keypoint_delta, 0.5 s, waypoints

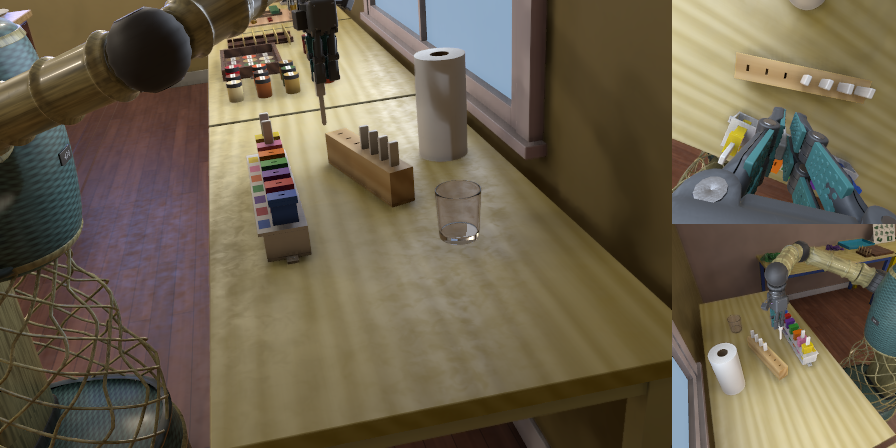R -61 359 1403, 1 100 0, 34 0 -94, 10. Camera 604, -5 45 89, 99 11 0

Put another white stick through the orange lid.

R406498442502501496492501503
